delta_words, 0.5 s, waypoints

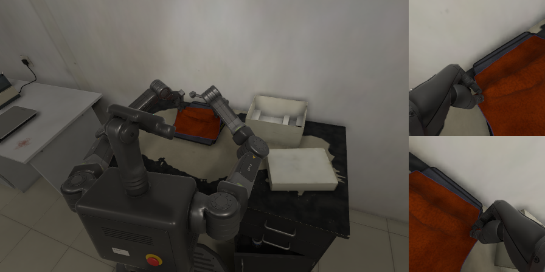R -11 768 942, -4 100 3, 35 -1 94, 0, tips 15 37 126, 17 52 126, 6 44 72, -9 41 63, -21 40 57. L -207 766 1015, 6 100 0, -35 2 -94, 0, tips 15 -36 125, 17 -52 126, 6 -44 71, -10 -41 63, -21 -39 57. Base. Camera 870, -7 70 71, 99 10 0

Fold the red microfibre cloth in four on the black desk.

R left 9 up 71 near 20t500511497i501493498m500500497r499500498l500500498 L left 7 up 71 near 20t501489497i501506498m500500497r500500498l500499498 B500500500
